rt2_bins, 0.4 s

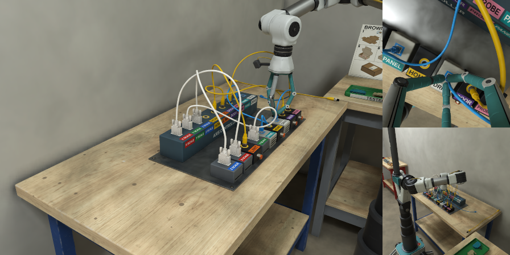R 433 -101 80, 1 0 -100, 1 -100 1, 5, tips 0 -9 199, 8 4 198, -8 5 198. Base. Camera 20 1003 532, 53 -74 -41, -82 -58 0

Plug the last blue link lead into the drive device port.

0 129 129 136 128 128 128 194 128 117 128 143 136 129 113 136 129 128 128 128
